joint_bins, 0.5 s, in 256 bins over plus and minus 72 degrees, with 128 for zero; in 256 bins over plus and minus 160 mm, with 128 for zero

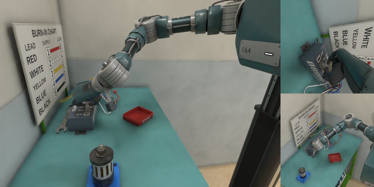R joints 81 31 -108 91 30 -84 59, 618 -183 896, 3 -64 -77, 100 6 -1, 4, tips 18 33 107, 18 59 109, 7 45 62, -10 43 55, -22 43 50. Torso joints 738. Base. Camera 520 414 1194, -18 -90 -39, -98 18 4

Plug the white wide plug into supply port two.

129 128 128 129 128 127 128 0 128 125 130 127 131 130 128 128 128 128 128 128 128 128 128 128 128 128 128
